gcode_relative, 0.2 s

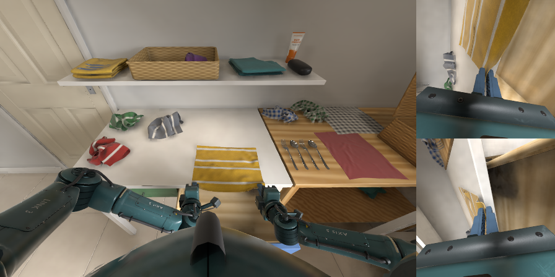R 423 -218 832, 87 0 -50, -50 -1 -87, 5. L 430 57 832, 87 2 -50, -50 -1 -87, 6. Base. Head 0 43. Camera 112 0 1404, 73 0 -68, 0 -100 0

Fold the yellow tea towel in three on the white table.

T1 G91 G1 X-2.0 Y0.0 Z-1.4 A0.0 B0.0 C0.0 S0.1
T2 G91 G1 X-2.7 Y0.0 Z-2.5 A0.0 B0.0 C0.0 S0.4
